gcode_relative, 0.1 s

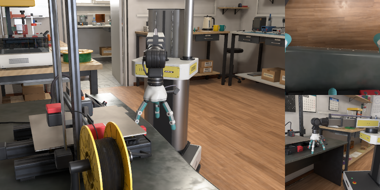R 700 237 30, 0 1 -100, 97 24 0, 142, tips 0 -82 147, 71 41 147, -70 40 147. Camera 1752 614 442, -89 -37 -26, -38 93 0

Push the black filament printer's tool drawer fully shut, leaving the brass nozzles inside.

G91 G1 X1.1 Y-1.4 Z0.0
